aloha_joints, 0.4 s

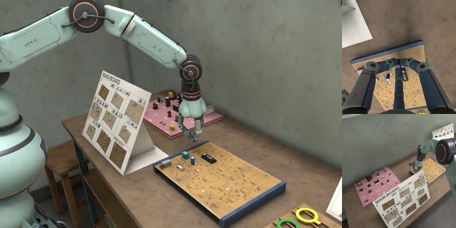R joints 27 58 68 8 50 11, 559 -274 92, 2 7 -100, 73 -69 -3, 8, tips 0 -12 146, 9 5 146, -12 7 146. Torso joints 311. Base. Camera 8 -1124 626, 44 80 -40, 85 -52 -9
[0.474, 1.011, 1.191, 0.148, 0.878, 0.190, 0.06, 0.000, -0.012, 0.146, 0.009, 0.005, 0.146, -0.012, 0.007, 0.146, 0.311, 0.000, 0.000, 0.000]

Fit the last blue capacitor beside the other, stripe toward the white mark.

[0.620, 1.071, 1.087, 0.147, 0.957, -0.161, 0.00, 0.000, -0.004, 0.142, -0.002, -0.001, 0.139, -0.001, 0.000, 0.140, 0.311, 0.000, 0.000, 0.000]
